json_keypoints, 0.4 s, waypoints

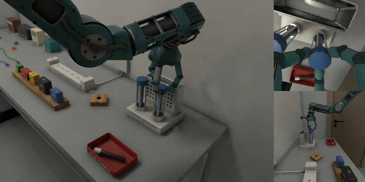R 485 274 1002, 0 0 -100, 49 -87 0, 33, tips 0 -24 152, 22 13 152, -21 12 152. Base. Camera 355 -341 1352, 7 86 -51, 100 -6 4
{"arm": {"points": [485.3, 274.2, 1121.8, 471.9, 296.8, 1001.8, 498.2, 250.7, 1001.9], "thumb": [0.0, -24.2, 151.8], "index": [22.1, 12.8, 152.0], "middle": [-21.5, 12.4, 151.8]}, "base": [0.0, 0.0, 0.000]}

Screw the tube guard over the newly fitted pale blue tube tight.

{"arm": {"points": [485.4, 274.2, 1122.6, 494.1, 296.3, 1002.5, 475.7, 251.2, 1002.8], "thumb": [0.0, 14.6, 125.0], "index": [-23.2, -13.4, 109.7], "middle": [23.3, -12.9, 110.0]}, "base": [1.0, 0.0, 0.001]}
